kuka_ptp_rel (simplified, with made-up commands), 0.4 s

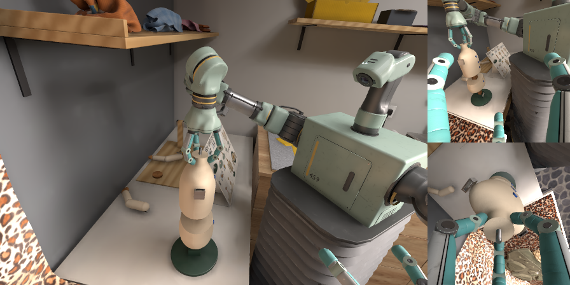R joints 111 39 -78 106 -122 141 116, 434 -189 407, 1 -2 -100, 15 99 -1, 41, tips 0 -28 146, 25 14 146, -24 15 146. L joints 37 56 -12 107 -61 102 -156, 354 216 404, -28 -96 -7, -90 23 38, 142, tips 0 82 147, 71 -41 147, -71 -41 147. Torso joints 324. Base. Camera 670 281 731, -45 -76 -47, -88 47 8

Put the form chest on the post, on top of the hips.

R: PTP_REL {A1 -0.15, A2 -0.57, A3 -0.21, A4 -0.34, A5 -0.07, A6 -0.07, A7 0.74}
R: GRIP(26.0)
R: SET_index({index_x -0.3, index_y 1.2, index_z 0.0})
L: PTP_REL {A1 -0.07, A2 0.04, A3 0.04, A4 -0.03, A5 0.02, A6 0.06, A7 -0.10}
